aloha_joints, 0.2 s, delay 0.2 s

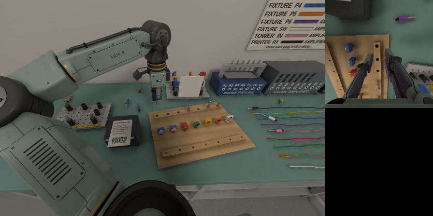R joints -48 113 70 111 -119 -99 25, 619 -97 116, 0 0 -100, 100 -7 0, 28. Torso joints 569. Base. Camera 235 -20 451, 69 -18 -70, -25 -97 0
[-0.846, 1.980, 1.221, 1.944, -2.085, -1.723, 0.432, 0.23, 0.569, 0.000, 0.000, 0.000]

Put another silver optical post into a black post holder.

[-0.537, 1.961, 1.265, 1.862, -2.037, -1.726, 0.193, 0.23, 0.569, 0.000, 0.000, 0.000]
